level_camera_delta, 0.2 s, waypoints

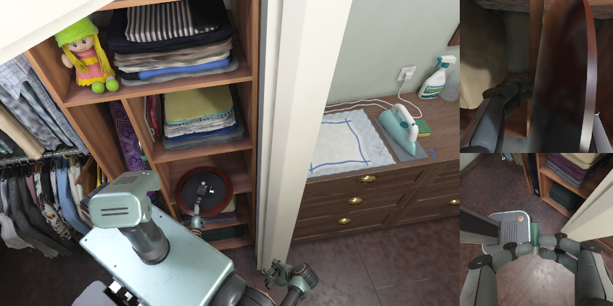R 92 1348 394, -49 83 27, 59 9 80, 8, tips 0 -14 130, 12 11 131, -12 11 131. L -221 1330 737, 7 6 100, -4 -100 6, 20, tips 0 24 146, 12 -12 146, -12 -13 146. Camera 2131, -4 79 62, 100 6 0

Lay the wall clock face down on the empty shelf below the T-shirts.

R500500500500500500492t500510494i500491494m500494498 L500500500500500500543t500526498i500473501m500474501
